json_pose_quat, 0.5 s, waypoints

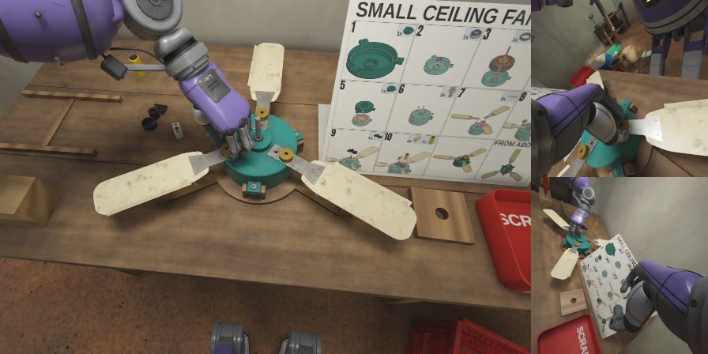R 364 -415 323, 0 0 -100, 74 67 0, 16, tips 17 25 106, 17 69 108, 6 44 74, -10 40 66. L 418 102 95, 0 0 -100, 51 86 0, 22, tips 15 -28 125, 24 -65 126, 6 -65 126, -10 -40 66. Base. Head 6 61. Camera 159 7 470, 48 5 -88, 10 -100 0
{"right": {"position": [0.364, -0.415, 0.323], "rotation": [0.003, 0.404, 0.915, -0.001], "gripper": 0.016, "thumb": [0.017, 0.025, 0.106], "index": [0.017, 0.069, 0.108], "middle": [0.006, 0.044, 0.074], "ring": [-0.010, 0.040, 0.066]}, "left": {"position": [0.418, 0.102, 0.095], "rotation": [0.001, 0.264, 0.964, 0.002], "gripper": 0.022, "thumb": [0.015, -0.028, 0.125], "index": [0.024, -0.065, 0.126], "middle": [0.006, -0.065, 0.126], "ring": [-0.010, -0.040, 0.066]}, "base": [0.000, 0.000, 0.000], "head": [0.097, 1.070]}

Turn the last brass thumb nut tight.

{"right": {"position": [0.364, -0.416, 0.323], "middle": [0.006, 0.043, 0.074]}, "left": {"position": [0.418, 0.103, 0.094], "rotation": [0.002, 0.445, 0.896, 0.002], "gripper": 0.003, "thumb": [0.017, -0.048, 0.118], "index": [0.023, -0.054, 0.122], "middle": [0.005, -0.056, 0.121], "ring": [-0.010, -0.040, 0.062]}, "head": [0.098, 1.069]}
